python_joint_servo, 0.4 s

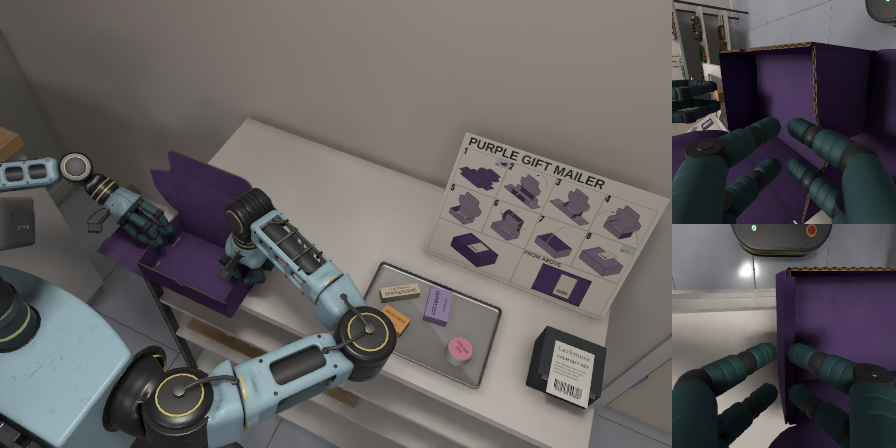R joints 78 43 -80 115 86 -88 -19, 413 -93 91, 0 14 -99, -1 99 14, 8, tips 19 -13 128, 19 11 127, -19 12 127, -19 -13 128. L joints 58 72 -75 114 128 -49 -73, 410 129 81, 1 -82 -57, 0 57 -82, 4, tips 18 10 131, 19 -10 131, -19 -10 131, -19 10 131. Torso joints 635. Base. Camera -44 -490 1029, 56 24 -80, 44 -90 3
right.servo_j([1.364, 0.753, -1.391, 2.008, 1.496, -1.529, -0.340])
right.gripper.move(0.008)
right.move_thumb(0.019, -0.013, 0.128)
right.move_index(0.019, 0.011, 0.127)
right.move_middle(-0.019, 0.012, 0.127)
right.move_ring(-0.019, -0.013, 0.128)
left.servo_j([1.010, 1.256, -1.316, 1.986, 2.227, -0.857, -1.273])
left.gripper.move(0.004)
left.move_thumb(0.018, 0.010, 0.131)
left.move_index(0.019, -0.010, 0.131)
left.move_middle(-0.019, -0.010, 0.131)
left.move_ring(-0.019, 0.010, 0.131)
torso.move(0.635)
base.move(0.000, 0.000, 0.000)

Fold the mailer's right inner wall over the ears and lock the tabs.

right.servo_j([1.332, 0.829, -1.362, 2.028, 1.522, -1.474, -0.399])
right.gripper.move(0.023)
right.move_thumb(0.019, -0.020, 0.131)
right.move_index(0.019, 0.020, 0.131)
right.move_middle(-0.019, 0.020, 0.130)
right.move_ring(-0.019, -0.019, 0.131)
left.servo_j([0.999, 1.247, -1.320, 1.973, 2.235, -0.853, -1.290])
left.gripper.move(0.009)
left.move_thumb(0.019, 0.016, 0.134)
left.move_ring(-0.019, 0.021, 0.134)
